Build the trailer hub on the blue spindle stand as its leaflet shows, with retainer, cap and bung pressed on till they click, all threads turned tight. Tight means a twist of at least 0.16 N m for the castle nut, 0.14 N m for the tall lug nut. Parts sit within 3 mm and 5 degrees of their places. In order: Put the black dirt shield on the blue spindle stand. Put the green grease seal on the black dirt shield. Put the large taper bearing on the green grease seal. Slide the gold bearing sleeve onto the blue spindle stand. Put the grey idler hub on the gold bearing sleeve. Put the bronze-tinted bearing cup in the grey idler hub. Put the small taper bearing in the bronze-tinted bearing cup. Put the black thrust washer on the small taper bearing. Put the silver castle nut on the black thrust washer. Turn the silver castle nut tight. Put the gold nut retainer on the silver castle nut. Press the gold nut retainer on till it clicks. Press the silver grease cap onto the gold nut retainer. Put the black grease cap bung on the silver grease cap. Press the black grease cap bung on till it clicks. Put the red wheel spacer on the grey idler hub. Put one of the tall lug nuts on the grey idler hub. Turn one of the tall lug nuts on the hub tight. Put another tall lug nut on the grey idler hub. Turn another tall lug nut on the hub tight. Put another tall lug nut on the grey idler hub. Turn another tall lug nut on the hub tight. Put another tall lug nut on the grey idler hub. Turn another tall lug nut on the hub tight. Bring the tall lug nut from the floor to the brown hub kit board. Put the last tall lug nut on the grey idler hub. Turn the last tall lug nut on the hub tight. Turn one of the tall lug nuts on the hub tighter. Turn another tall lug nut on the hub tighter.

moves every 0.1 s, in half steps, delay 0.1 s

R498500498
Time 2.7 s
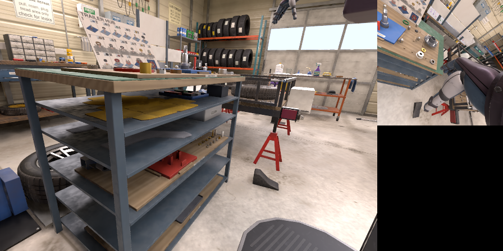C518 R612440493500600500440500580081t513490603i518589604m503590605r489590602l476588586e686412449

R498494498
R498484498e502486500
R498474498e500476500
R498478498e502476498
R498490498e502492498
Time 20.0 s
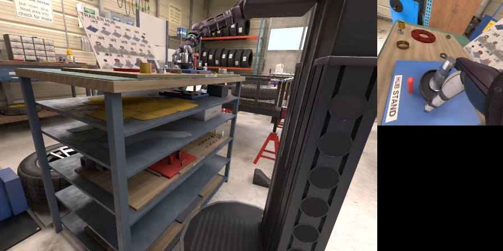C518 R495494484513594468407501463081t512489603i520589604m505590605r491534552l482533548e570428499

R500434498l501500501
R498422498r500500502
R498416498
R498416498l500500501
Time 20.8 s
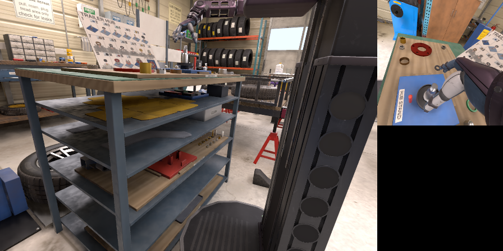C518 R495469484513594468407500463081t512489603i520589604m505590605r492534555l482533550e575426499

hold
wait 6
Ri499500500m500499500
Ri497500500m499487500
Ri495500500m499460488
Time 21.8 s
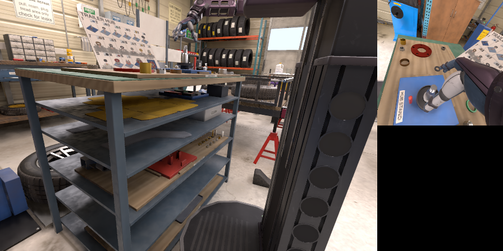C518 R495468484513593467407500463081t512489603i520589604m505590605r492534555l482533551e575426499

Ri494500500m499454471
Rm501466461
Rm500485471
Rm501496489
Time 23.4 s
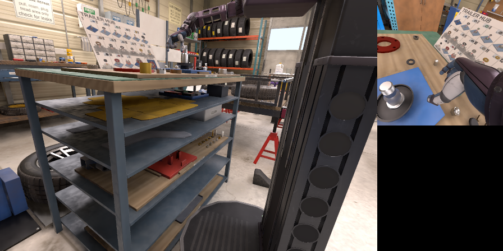C518 R480480504501592461400500500040t513503604i513575605m505537562r492534556l482533550e563425500

R449542567498540502500r500500499e441514498
R449540567498538502500e438520493
R454534560500536502500e442526494
R461530547500530502500e450530493
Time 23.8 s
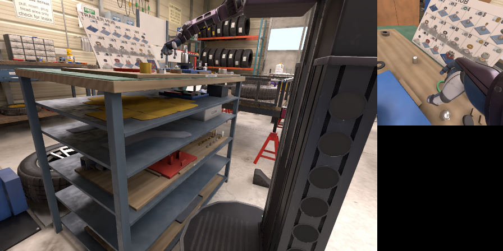C518 R470488517490591460403500524041t513503604i513576605m505537563r492534555l482533550e552427500

R475518531500520502500e469524493
R489510514500510500500
hold
R500498498
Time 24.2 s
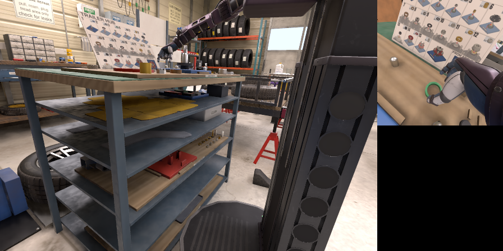C518 R464493524484591461407500538041t513503604i513576605m505537563r492534555l482532550e545432498

hold
R500500498
R498520498
R497542497502502502500
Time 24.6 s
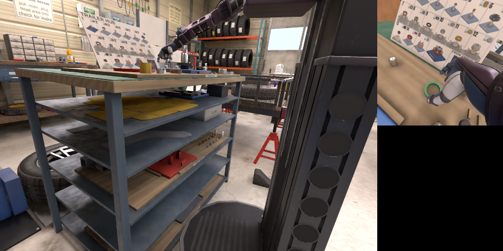C518 R464493524484591461408500538041t513503604i513576605m505537563r492534555l483532550e545432498

R497556495e489546494
R499552496e489548494
R502534498500500500500
hold
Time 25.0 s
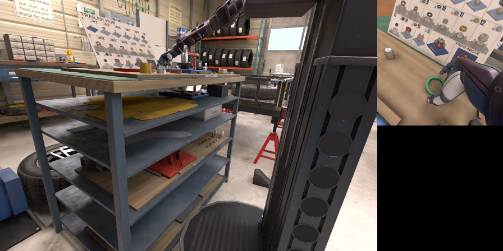C518 R463503524483591462408499539041t513503604i513576605m505537563r492534555l482532550e543438497

R501500496
R501498496t500505500i500496500
hold
Ri500496500
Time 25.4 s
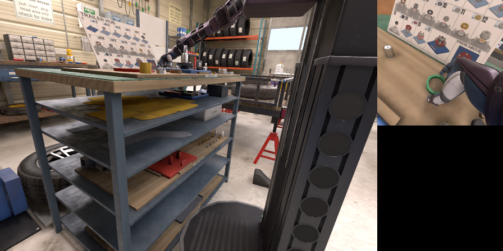C518 R463504524483591461408499539037t513505604i513573605m505537563r492534555l482532550e542440497

Rt500504500i500495500
hold
Rt500504500i500495500
Rt500501500i500498500
Rt500506500i500494500m500500498r500500499
Rt501511499i501490499m500500497r500500497l500500498
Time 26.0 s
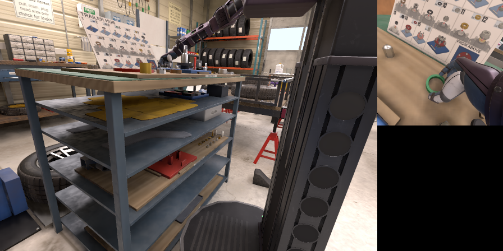C518 R463504524483591461408499539031t513509604i513569606m505537563r492534555l483532550e542440497

hold
Rt501512499i501489499m501500497l501500498
Rr500500498l501500498
Rm500500497r500500498
Rr500500498l500500498
hold
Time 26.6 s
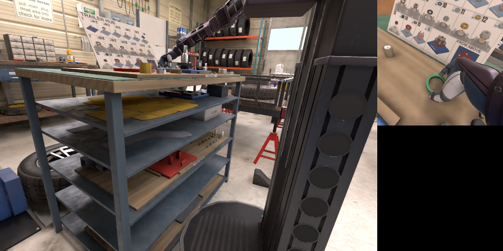C518 R463504524483591461408499539029t513510604i513568606m505537557r492533551l483533546e542440497

Ri501488499m500500498r500500498l500500498
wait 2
R501496496t500511499m500500498r500501499l500501499
hold
R502496498
Rm500501499r500501499l500501500
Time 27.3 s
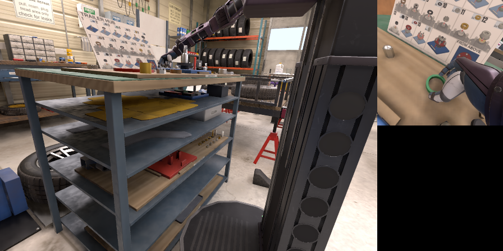C518 R463503524483591461408499539029t513510605i513568606m505537554r492534549l482533544e543440497

hold
hold
R504468493500498500500
R509436486500496500500t501511499r499501499l500501499
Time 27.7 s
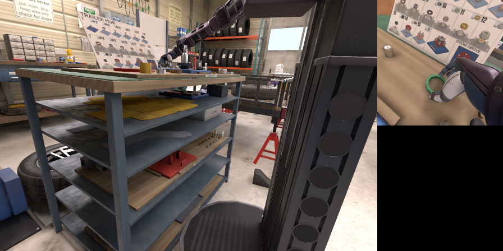C518 R464502524483591461408499538030t512510605i513568606m505538553r492535548l482534543e543439497

R526416465500490500500
R545420442500484500500
R559426425500480500500
R565430418500478500500
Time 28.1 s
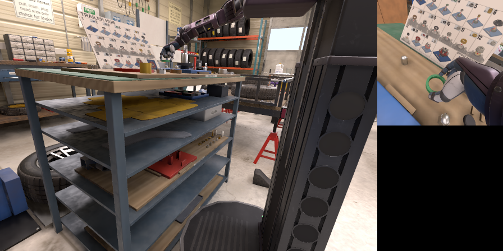C518 R469489517486591461405499532030t513510605i513567606m505538553r491536547l482535543e552432499

R563434417500476500500
R563434415498474500500
R563434417498474500500
R563434417498476498500
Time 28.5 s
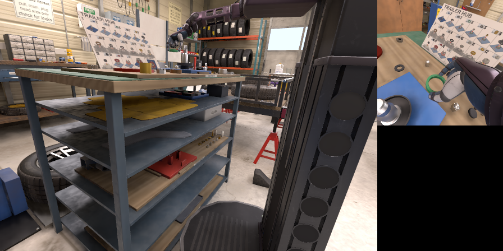C518 R483475500492591459401499516030t513510605i513567606m505538553r491536547l482535542e573427499

R563436417498476498500
R560446419498476498500
R546484438498482500500
R529520461498488500500
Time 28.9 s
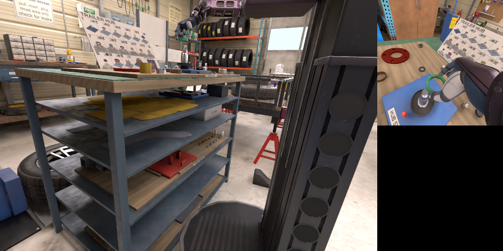C518 R493466487498591459400499503030t513510605i513567606m505538553r491536547l482535542e581427497

R512530482
hold
hold
hold
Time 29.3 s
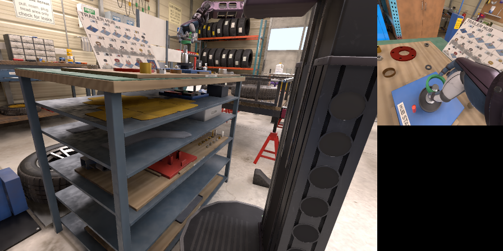C518 R495470484500591458400499500030t513510605i513567606m505538553r491536547l482535543e585427496

hold
hold
R498500498
R496500499
hold
R498500498
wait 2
R500500498
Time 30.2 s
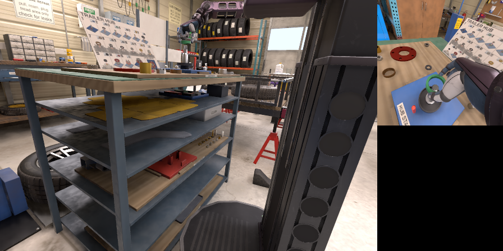C518 R495470484500591458400499500030t513510605i513567606m505538553r491536547l482535542e584427496

R502504500500498498500
R502522500
R500542498
R498558498
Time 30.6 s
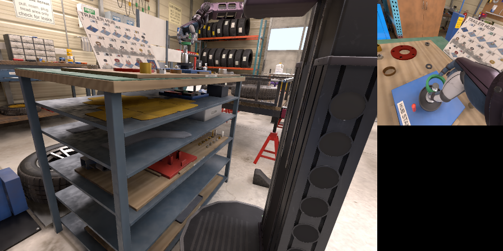C518 R496473484501591458400500499030t513510605i513567606m505538553r491536547l482535542e584427496

R498562500
R500562500
R500562498
R500560498
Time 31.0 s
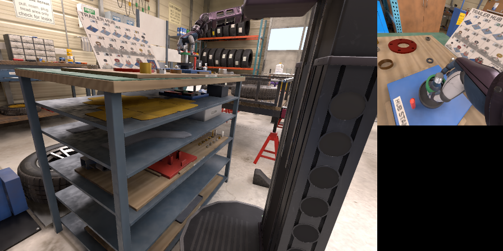C518 R495484484501591458400500499030t513510605i513567606m505538553r491536547l482535542e582428497

R500552498t500508499i501492499
R500532498t500503500i500497500
Rt500499500i500501500
Rt500497500i500503500
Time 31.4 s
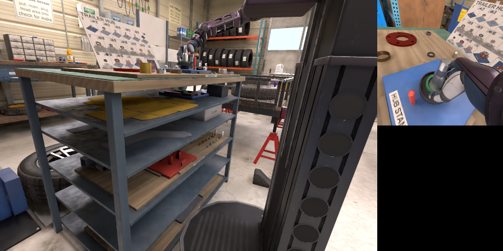C518 R496493484501591458400500499031t513509605i513568606m505538553r491536547l482535542e579429498

Rt500496500i500504500
R498498498
Rm500499503r500500501l500500501
Ri500501500
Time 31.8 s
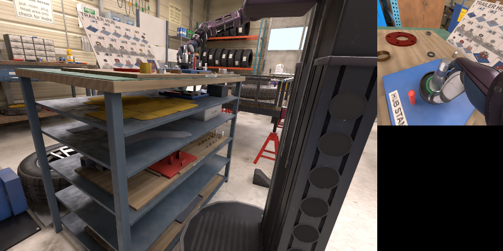C518 R495493484501591458400500499036t513506605i513572606m505538553r491536547l482535543e579429498

Rr500500501
Rr500500501l500500501
hold
Rt500499500r500499501
Rl501499500
Ri500502500m500500507r500498507l501497506
Rt500505500i500497500m500500506r500499506
